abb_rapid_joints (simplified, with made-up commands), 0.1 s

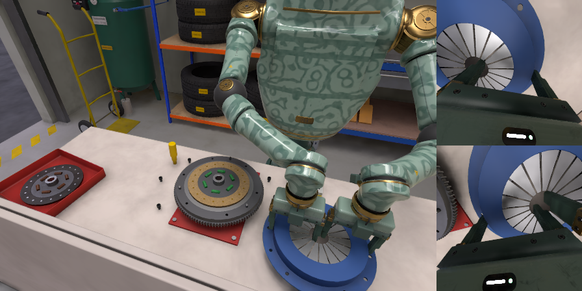R joints 68 0 -82 56 94 -95 88, 512 16 84, 1 4 -100, 5 100 4, 97. L joints 48 20 -50 80 87 -120 79, 499 146 85, -2 -3 -100, 5 100 -3, 97. Torso joints 401. Base. Camera 926 -40 642, -75 -27 -60, -33 95 -1
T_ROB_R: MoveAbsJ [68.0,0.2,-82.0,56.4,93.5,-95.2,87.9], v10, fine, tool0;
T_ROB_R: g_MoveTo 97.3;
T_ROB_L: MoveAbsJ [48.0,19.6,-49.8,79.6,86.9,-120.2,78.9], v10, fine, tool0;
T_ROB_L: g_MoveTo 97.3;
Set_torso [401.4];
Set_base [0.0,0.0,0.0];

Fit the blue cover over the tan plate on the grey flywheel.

T_ROB_R: MoveAbsJ [69.8,1.2,-81.6,58.9,93.6,-96.2,92.9], v150, fine, tool0;
T_ROB_R: g_MoveTo 70.4;
T_ROB_L: MoveAbsJ [49.1,20.5,-50.2,82.3,92.1,-123.9,79.5], v150, fine, tool0;
T_ROB_L: g_MoveTo 70.5;
Set_torso [402.2];
Set_base [0.0,-0.1,0.0];
